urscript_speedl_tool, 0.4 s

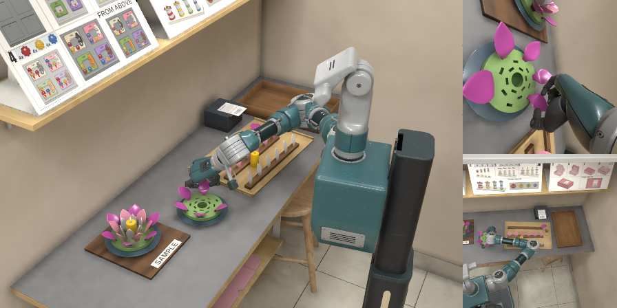R -91 1080 1418, 1 88 47, -99 7 -11, 19, tips 17 23 106, 17 70 108, 6 45 63, -11 43 56, -22 41 51. Base. Camera 1125, 0 56 83, 100 0 0

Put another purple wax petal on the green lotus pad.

speedl(in_tool([0.005, 0.001, 0.004, 0.00, 0.00, 0.00]), a=5)
rq_move(243)
set_thumb([0.000, 0.000, 0.000])
set_index([0.000, 0.000, 0.000])
set_middle([0.000, 0.000, 0.000])
set_ring([0.000, 0.000, 0.000])
set_little([0.000, 0.000, 0.000])
set_base([0.000, 0.000, 0.000])
